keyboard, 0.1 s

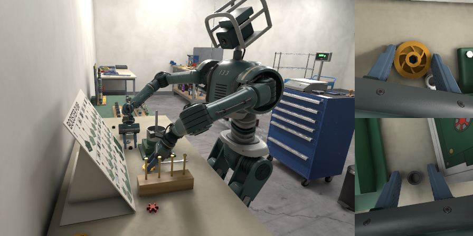R -230 505 1106, 17 81 -56, -96 0 -29, 42. L -108 507 913, -59 81 -4, -7 0 100, 56. Base. Camera 523, 1 29 96, 100 -4 0

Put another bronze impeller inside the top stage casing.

L> x10
